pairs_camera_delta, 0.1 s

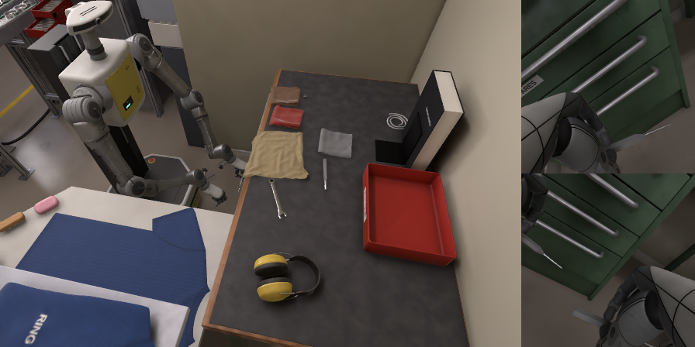R -239 158 1757, 2 60 80, 93 28 -23, 0, tips 17 37 122, 20 60 123, 7 48 69, -11 46 62. L -114 26 1872, 1 64 77, -98 -14 12, 0, tips 18 -40 122, 19 -61 124, 7 -48 69, -11 -47 60. Base. Camera 1820, -1 -62 -78

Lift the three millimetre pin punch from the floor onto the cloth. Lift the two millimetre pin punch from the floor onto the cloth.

R: position x=+0 y=-3 z=-4 thumb thumb_x=+0 thumb_y=+4 thumb_z=-1 index index_x=+1 index_y=-4 index_z=-2 middle middle_x=+0 middle_y=+0 middle_z=+1 ring ring_x=+0 ring_y=+0 ring_z=+0 | L: position x=+0 y=-3 z=-5 thumb thumb_x=-1 thumb_y=-6 thumb_z=-2 index index_x=+1 index_y=+5 index_z=-2 middle middle_x=+0 middle_y=+0 middle_z=-1 ring ring_x=+0 ring_y=+0 ring_z=+0 | base forward=+0 left=+0 turn_left=+0.0
